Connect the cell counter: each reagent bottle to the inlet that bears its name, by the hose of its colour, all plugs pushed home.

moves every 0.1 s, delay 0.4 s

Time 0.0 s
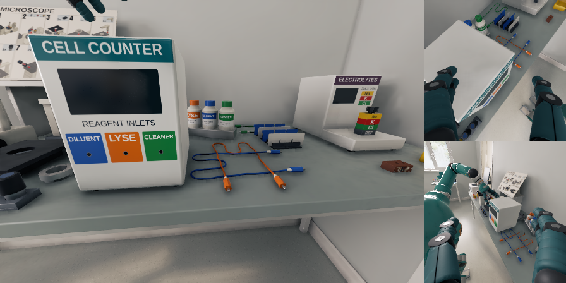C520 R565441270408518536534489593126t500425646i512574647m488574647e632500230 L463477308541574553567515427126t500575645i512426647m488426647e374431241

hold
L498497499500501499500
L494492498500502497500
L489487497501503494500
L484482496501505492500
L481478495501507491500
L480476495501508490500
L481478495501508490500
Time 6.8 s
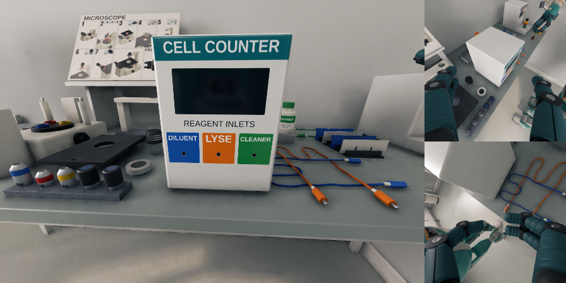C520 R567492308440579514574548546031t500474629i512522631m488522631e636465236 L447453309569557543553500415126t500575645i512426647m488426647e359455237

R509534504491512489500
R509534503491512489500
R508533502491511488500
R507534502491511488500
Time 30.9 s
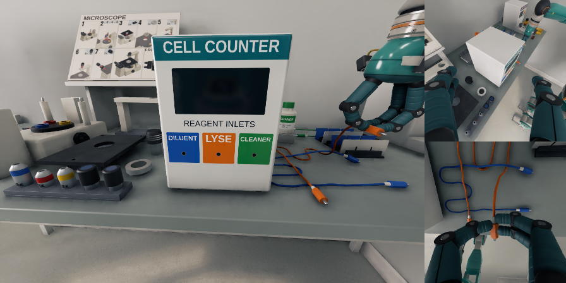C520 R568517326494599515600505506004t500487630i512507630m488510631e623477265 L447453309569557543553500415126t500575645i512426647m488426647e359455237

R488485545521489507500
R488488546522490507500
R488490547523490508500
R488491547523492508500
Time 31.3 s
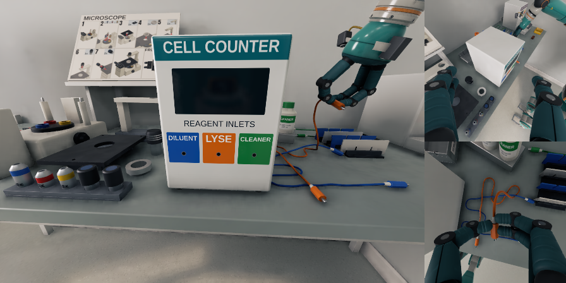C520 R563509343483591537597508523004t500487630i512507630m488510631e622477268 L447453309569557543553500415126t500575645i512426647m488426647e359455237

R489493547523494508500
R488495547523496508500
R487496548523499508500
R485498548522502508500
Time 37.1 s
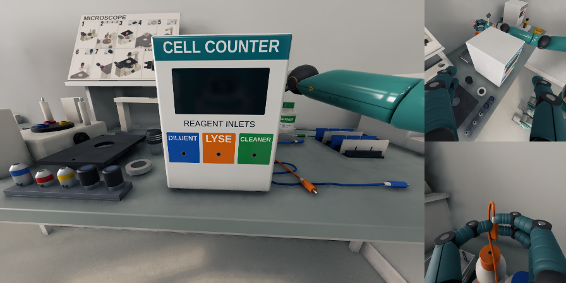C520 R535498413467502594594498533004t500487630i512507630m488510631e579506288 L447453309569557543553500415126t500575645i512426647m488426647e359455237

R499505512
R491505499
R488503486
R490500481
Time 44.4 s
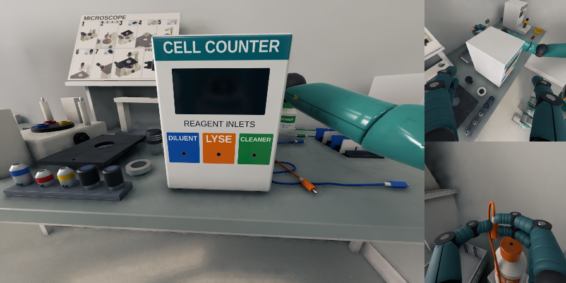C520 R526502410467502594594498533004t500487630i512507630m488510631e568516285 L447453309569557543553500415126t500575645i512426647m488426647e359455237

R506499502
R503499501
hold
hold
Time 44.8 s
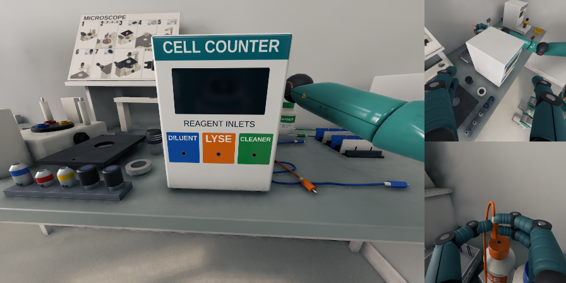C520 R532502411467502594594498533004t500487630i512507630m488510631e573514285 L447453309569557543553500415126t500575645i512426647m488426647e359455237

hold
hold
hold
hold
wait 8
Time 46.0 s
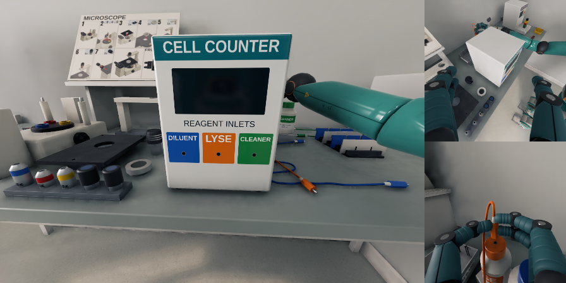C520 R533502411467502594594498533004t500487630i512507630m488510631e573513285 L447453309569557543553500415126t500575645i512426647m488426647e359455237

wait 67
R500501500502500500500
R500503500504500500500
R500504500503500499500
R501504500
R501504500501500500500
R500505500
R499505500
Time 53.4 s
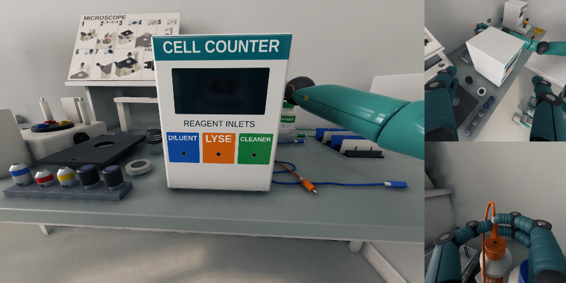C520 R533503411467499594594497533004t500487630i512507630m488510631e574513285 L447453309569557543553500415126t500575645i512426647m488426647e359455237

R500506500
R500507500
R500508500
R500509501
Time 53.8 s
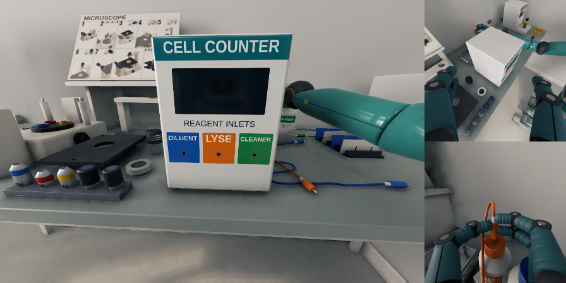C520 R533504411467498594594496533004t500487630i512507631m488510631e574514285 L447453309569557543553500415126t500575645i512426647m488426647e359455237

R501511501
R501512500
R500514500
R500515501
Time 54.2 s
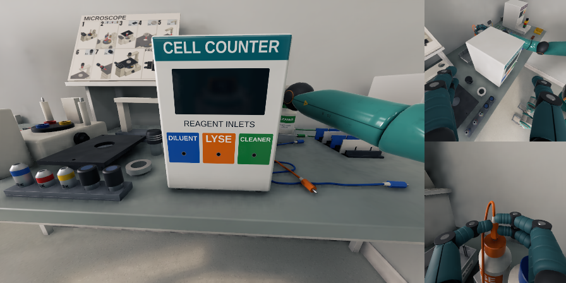C520 R533505411467497594594496533004t500487630i512507631m488510631e574514285 L447453309569557543553500415126t500575645i512426647m488426647e359455237

R501516501
R501518500
R500519500
R500517501
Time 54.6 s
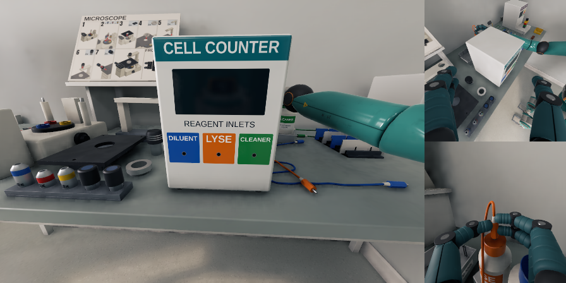C520 R533505411467496594594496533004t500487630i512507631m488510631e574514285 L447453309569557543553500415126t500575645i512426647m488426647e359455237

R500519501
R501521501
R501523501
R501525501
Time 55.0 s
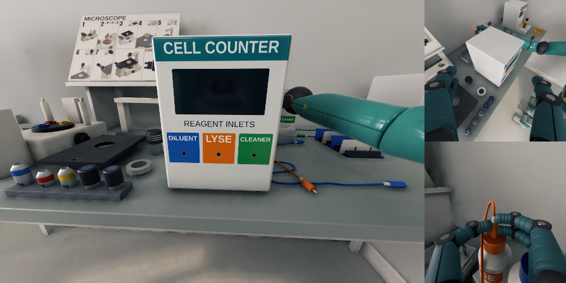C520 R533506411467496594594496533004t500487630i512508631m488510631e574514285 L447453309569557543553500415126t500575645i512426647m488426647e359455237

R500526501
hold
R500502503500500500500
hold
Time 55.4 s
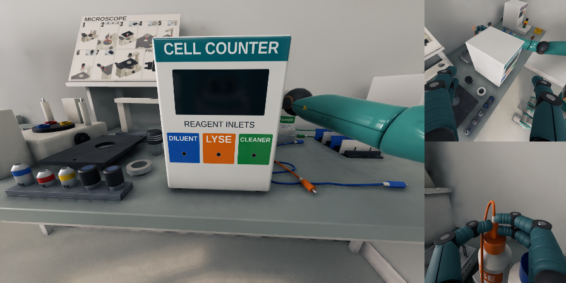C520 R533507412466495594594496533004t500487630i512508631m488510631e574514286 L447453308569557543553500415126t500575645i512426647m488426647e359455237

R500503502500500500500 L500500503
hold
R500503502
hold
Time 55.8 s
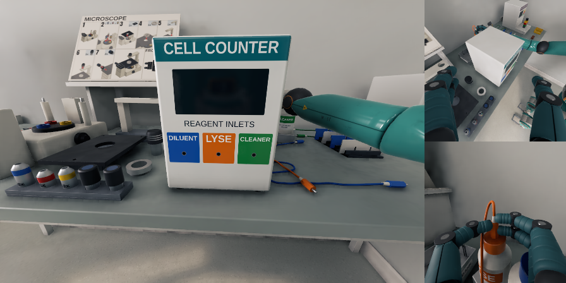C520 R533506412466495594594496533004t500487630i512508631m488510631e574514286 L447454309569558543553500415126t500575645i512426647m488426647e359455238

hold
hold
hold
hold
hold
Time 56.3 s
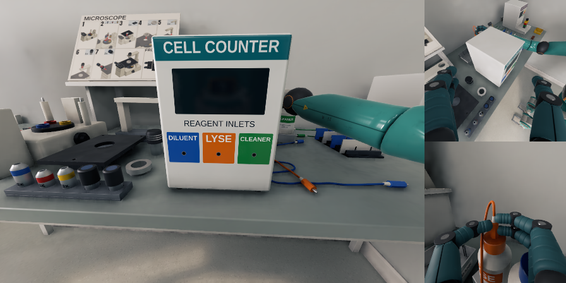C520 R533506411466495594594496533004t500487630i512508631m488510631e574514285 L447453309569557543553500415126t500575645i512426647m488426647e359455237

hold
Rt500525480i500479485m500477484 L494496497
R500503501t500516488i500490492m500487491 L487491493
R501502500t500500497i500505498m500502497 L482486489
R501502499t500492501i500512500m500510499 L480483487
R504499494499498500500t500490502i500513501m500511500 L482485489
R507495487499495500500t500490502m500510501 L488490492
R510490481498492499500t500496500i500504501m500504501 L495495496
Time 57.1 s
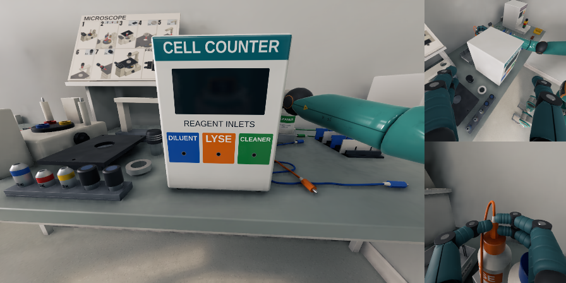C520 R533506411466495594594496533005t500487630i512508631m488510631e574514285 L443451306569557543553500415126t500575645i512426647m488426647e359457237

R511490476495489498500t500499499i500502500
R512491470492487496500t500499499i500502500m500501500 L500500500
R513495465488487495500
R514501460483489493500e552445485
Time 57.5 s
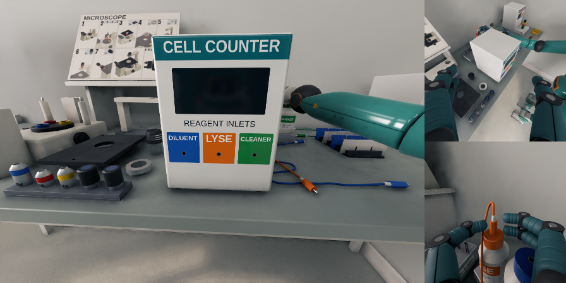C520 R535505407462496592592496538025t500478631i512520631m488520631e580514283 L437445302570557543553500415126t500575645i512426647m488426647e358461236

R513505455479491491500e541454481
R508509452477494490500e531462481
R506512452475497489500e523467484
R504517453474500489500e516473488
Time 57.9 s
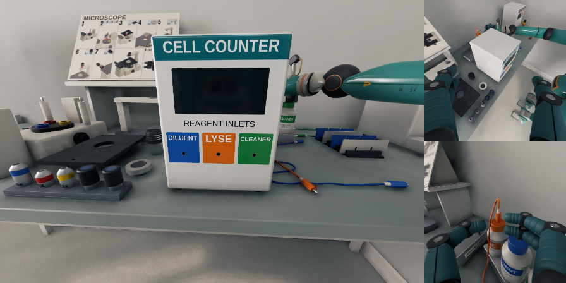C520 R541504391446516582583498555028t500477629i512522631m488522631e609492277 L436445302570557543553500415126t500575645i512426647m488426647e358461236

R504519454474503489500
R503520455475505489500
R502521456475507490500
R501523456475508490500
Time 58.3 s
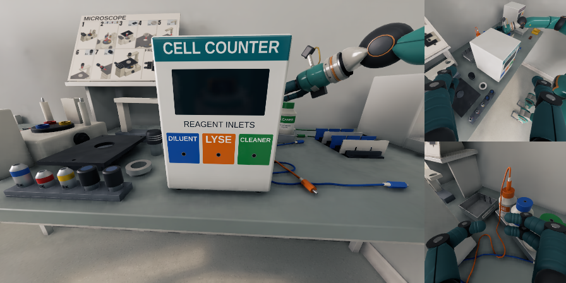C520 R544509373446547570580505559028t500477629i512522631m488522631e618481271 L436445302569557543553500415126t500575645i512426647m488426647e358462236

R500524456475509490500
R499525457475509490500
R498525459476509490500
R498527461476510490500
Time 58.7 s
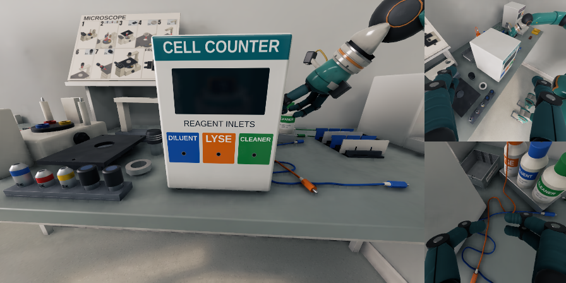C520 R546520350463580547587512547028t500477629i512522631m488522631e621472269 L436445302569557543553500415126t500575645i512426647m488426647e358461236

R498527465477510489500e483503518
R498524473479509489500
R498521482482507489500
R498518490486505491500
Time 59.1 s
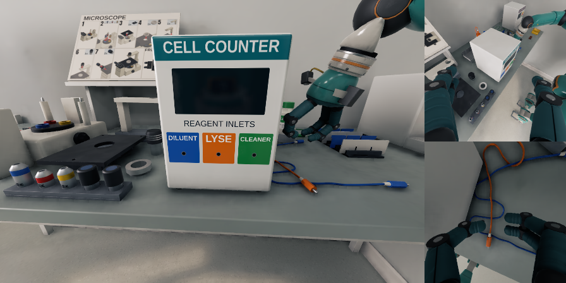C520 R547530334480595523594512532028t500477629i512522631m488522631e618472272 L436445302569557543553500415126t500575645i512426647m488426647e358461236

R499512496491504494500
R500506499496503497500
hold
R500500500500500499500
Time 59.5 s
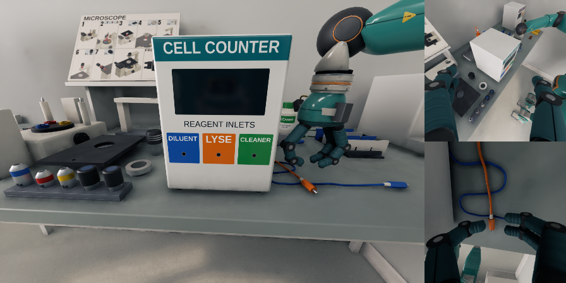C520 R547541322497600496598503518028t500477629i512522631m488522631e611475280 L436445302569558543553500415126t500575645i512426647m488426647e358462236

hold
hold
hold
R499501499
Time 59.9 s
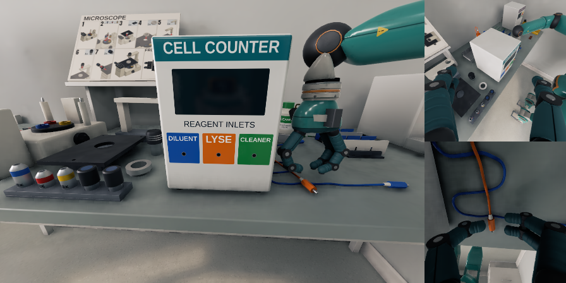C520 R547543322501600490599500515028t500477629i512522631m488522631e607476283 L436445302569557543553500415126t500575645i512426647m488426647e358462236

R498501497500499501500
R497502496
R498502496
R498503496500499500500
R499503496
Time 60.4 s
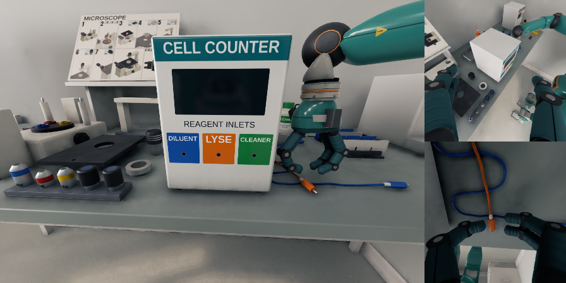C520 R546543321502600490599500515028t500477629i512522631m488522631e606476283 L436445302569557543553500415126t500575645i512426647m488426647e358462236

R498504496
R499504497
R499505498500499500500
R499505499
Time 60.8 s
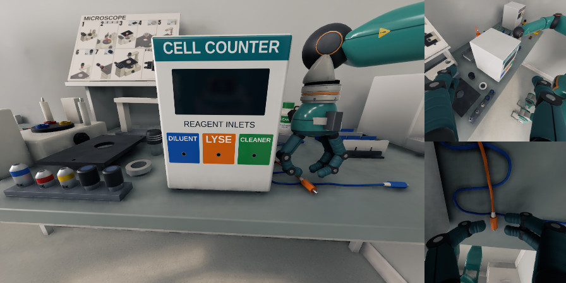C520 R545544320501600491599500516028t500477629i512522631m488522631e607477283 L436445302569557543553500415126t500575645i512426647m488426647e358462236

R499505499
R500505500
R500505500
R500505500
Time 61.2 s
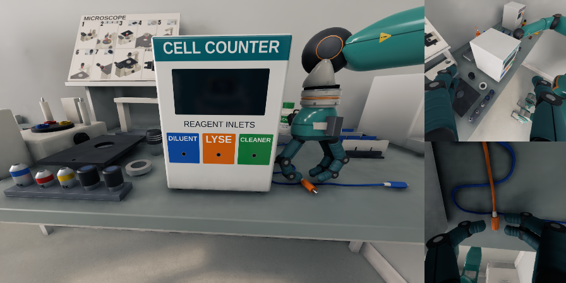C520 R545546318501600491598500517028t500477629i512522631m488522631e607478283 L436445302569557543553500415126t500575645i512426647m488426647e358462236

R500504500
R500504500
R500503500
R500503500
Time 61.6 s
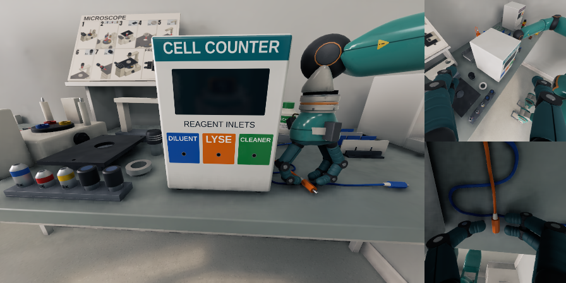C520 R545548318501600491598500517028t500477629i512522631m488522631e607479283 L436445302569557543553500415126t500575645i512426647m488426647e358462236

R500503500
R500503500
R500504500
R500500500
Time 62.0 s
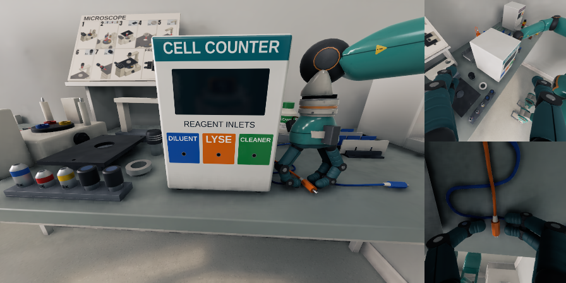C520 R545550318501600491598500517028t500477629i512522631m488522631e606480283 L436445302569557543553500415126t500575645i512426647m488426647e358462236

hold
Ri500501501
hold
hold
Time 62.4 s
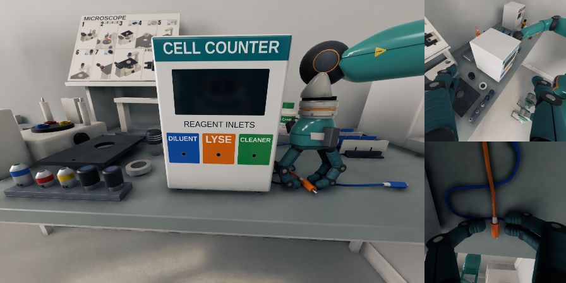C520 R545550319501600491599500517028t500477629i512522630m488522631e606480283 L436445302569557543553500415126t500575645i512426647m488426647e358462236

Ri500501501
Rt500505500i500496501m500495500
hold
Rt500505500i500495500m500495500
Rt500503500i500495500m500495500
Rt500503500i500495500m500495500
R499500501i500495500m500495500
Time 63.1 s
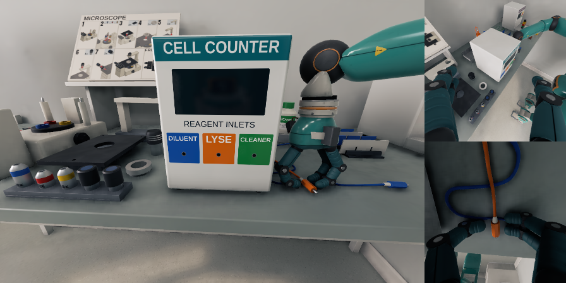C520 R545550318501600491598500517027t500477629i512522630m488521631e606480283 L436445302569557543553500415126t500575645i512426647m488426647e358462236

Rt500503500i500495500m500495500
R500500500t500504500i500495500m500495500
Rt500499500i500495500m500497500
Ri500495500m500500499
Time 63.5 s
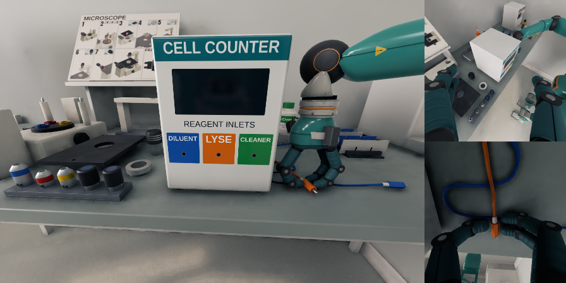C520 R545550318501600491598500517016t500482630i512516630m488515631e606480283 L436445302569557543553500415126t500575645i512426647m488426647e358462236

R500500500i500495500
R500497500i500495500
R500492500i500495500
R499487500t500503499i500499499
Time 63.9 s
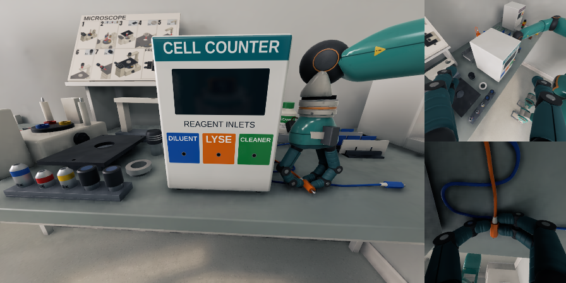C520 R545550319501600491598500517010t500484630i512511631m488511632e606480283 L436445302569557543553500415126t500575645i512426647m488426647e358462236

R499483500t500514493i500491494m500491496
R500479500t500523485i500484487m500483490
R500480500t500526480i500478483m500478486
R500488500
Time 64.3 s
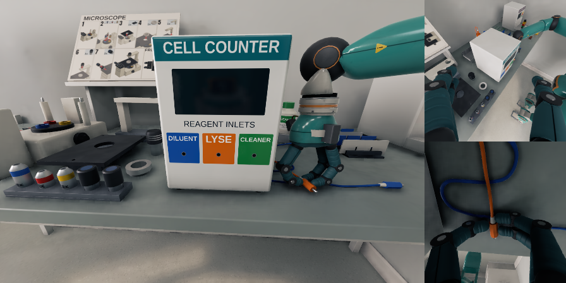C520 R545548319501600491598500517010t500482630i512507632m488511630e606479283 L436445302569557543553500415126t500575645i512426647m488426647e358462236

Rt500524482
hold
hold
Rt500524481i500477484m500478485
